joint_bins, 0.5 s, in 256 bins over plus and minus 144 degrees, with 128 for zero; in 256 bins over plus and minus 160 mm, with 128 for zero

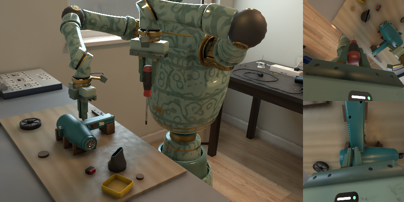R joints 116 17 -118 100 -100 77 -134, 475 -63 100, 1 -1 -100, -14 99 -1, 8. L joints 134 48 -97 128 155 -111 145, 359 176 291, 0 0 -100, 50 -86 0, 29. Torso joints 276. Base. Camera 926 902 586, -58 -72 -37, -79 61 4

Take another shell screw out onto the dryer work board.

130 129 129 129 129 129 127 14 128 128 128 128 128 128 128 3 128 128 128 128
